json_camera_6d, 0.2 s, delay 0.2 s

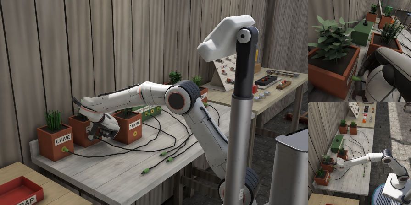R -269 171 1608, -34 76 55, 63 -25 74, 6, tips 24 45 155, 26 83 157, 9 63 91, -14 60 81, -31 59 73. Base. Camera 1573, 0 -95 -33
{"arm": {"position": [-0.269, 0.171, 1.608], "rotation": [-0.702, -0.595, 0.392, 0.626, -0.253, 0.738], "gripper": 0.006, "thumb": [0.024, 0.045, 0.155], "index": [0.026, 0.083, 0.157], "middle": [0.009, 0.063, 0.091], "ring": [-0.014, 0.060, 0.081], "little": [-0.031, 0.059, 0.073]}, "base": [0.000, 0.000, 0.000]}

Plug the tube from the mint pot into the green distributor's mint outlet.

{"arm": {"position": [-0.256, 0.147, 1.585], "rotation": [-0.726, -0.583, 0.363, 0.592, -0.262, 0.762], "gripper": 0.024, "thumb": [0.023, 0.035, 0.154], "index": [0.024, 0.098, 0.156], "middle": [0.009, 0.062, 0.104], "ring": [-0.014, 0.057, 0.088], "little": [-0.030, 0.057, 0.080]}, "base": [0.000, 0.000, 0.000]}
